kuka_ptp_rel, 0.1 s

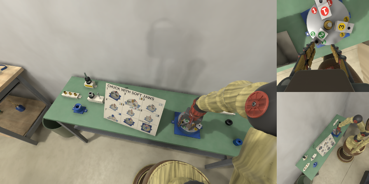R joints 5 -5 43 114 0 27 14, 415 -33 119, 1 0 -100, -33 -94 0, 57. Torso joints 319. Base. Camera 47 207 922, 58 12 -81, 21 -98 0

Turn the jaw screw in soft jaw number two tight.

PTP_REL {A1 0.42, A2 1.17, A3 -0.29, A4 -1.38, A5 0.08, A6 0.54, A7 -0.49}
GRIP(56.9)
